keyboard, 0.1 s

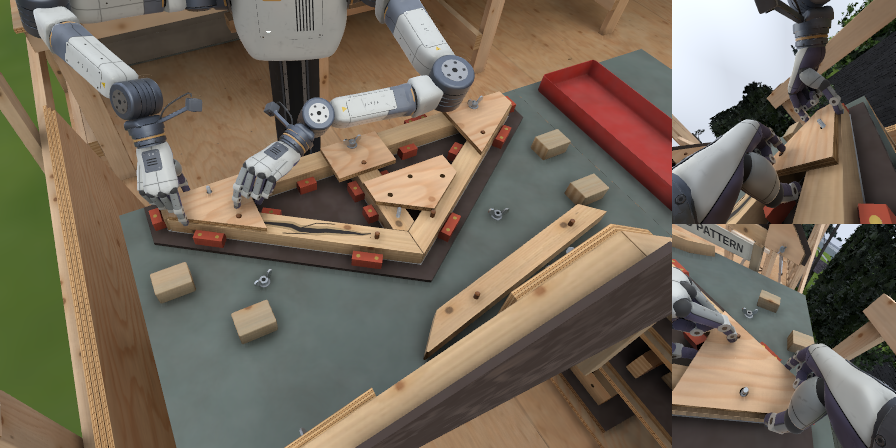R -302 765 624, 17 99 3, 14 0 -99, 46, tips 15 6 125, 15 89 126, 6 44 72, -10 40 64, -21 39 57. L -172 766 636, -37 82 -44, 53 57 63, 32, tips 15 -14 125, 15 -79 125, 6 -44 74, -10 -40 66, -21 -39 60. Camera 817, 1 80 60, 100 -1 0

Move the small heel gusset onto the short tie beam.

R> x15 thumb 0 1 0 index 0 -1 0 middle 0 0 -1 ring 0 0 -1 L> a3 s1
